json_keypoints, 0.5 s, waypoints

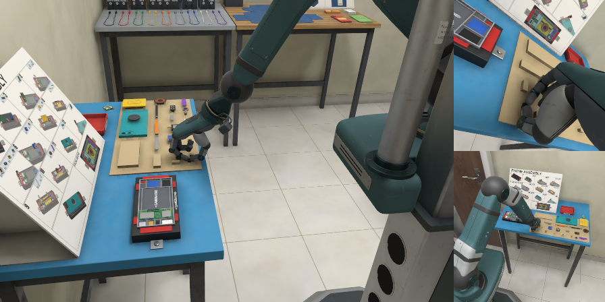R 226 526 2, 0 -1 -100, 33 95 -1, 0, tips 18 35 107, 19 54 108, 7 44 69. Base. Camera -598 562 542, 84 -14 -53, -14 -99 3
{"arm": {"points": [226.4, 526.9, 122.5, 223.1, 516.8, 2.6, 229.6, 535.7, 2.4], "thumb": [17.8, 34.7, 106.7], "index": [19.4, 54.2, 108.3], "middle": [6.7, 44.1, 69.3]}, "base": [0.0, 0.0, 0.000]}

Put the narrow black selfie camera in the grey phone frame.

{"arm": {"points": [220.9, 537.7, 147.1, 217.6, 527.4, 27.2, 224.0, 546.6, 27.1], "thumb": [18.3, 37.1, 105.8], "index": [19.7, 52.0, 107.2], "middle": [6.7, 44.1, 69.1]}, "base": [0.1, 0.0, 0.000]}
